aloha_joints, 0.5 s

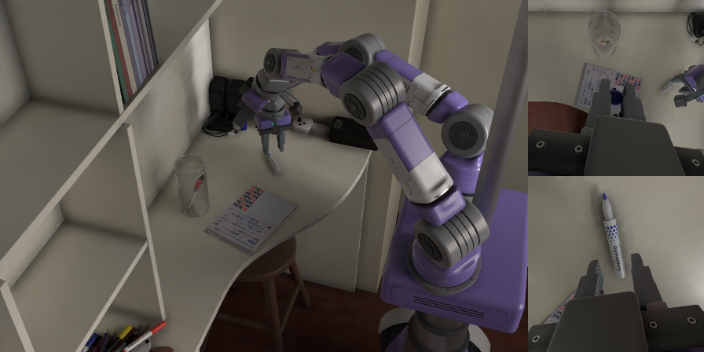R joints 14 62 -7 63 -17 51 47, 570 -323 817, 0 0 -100, -80 -59 0, 37. L joints -37 41 -6 83 -35 41 39, 566 -79 1099, 51 -11 -86, -21 -98 0, 16. Torso joints 238. Camera 51 1210 2122, 25 -71 -66, -95 -32 -2
[-0.643, 0.714, -0.105, 1.450, -0.605, 0.719, 0.683, 0.17, 0.239, 1.085, -0.119, 1.093, -0.298, 0.890, 0.825, 0.39, 0.238]

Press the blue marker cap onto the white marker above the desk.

[-0.643, 0.715, -0.105, 1.449, -0.605, 0.719, 0.683, 0.00, 0.282, 1.201, -0.112, 0.949, -0.290, 0.908, 0.787, 0.39, 0.238]
